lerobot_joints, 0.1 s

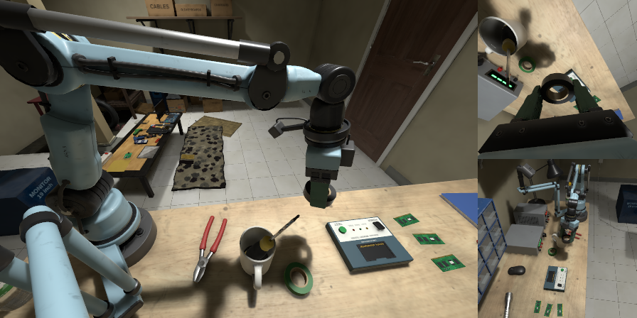R joints 41 22 98 -5 79 28, 351 -330 197, 8 -19 -98, 93 36 0, 59. Camera 61 -380 477, 55 55 -63, 71 -71 0
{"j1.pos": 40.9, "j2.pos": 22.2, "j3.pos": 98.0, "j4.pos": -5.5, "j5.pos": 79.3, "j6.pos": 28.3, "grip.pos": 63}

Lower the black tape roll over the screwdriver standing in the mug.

{"j1.pos": 45.8, "j2.pos": 14.8, "j3.pos": 93.9, "j4.pos": -3.1, "j5.pos": 78.4, "j6.pos": 16.2, "grip.pos": 52}
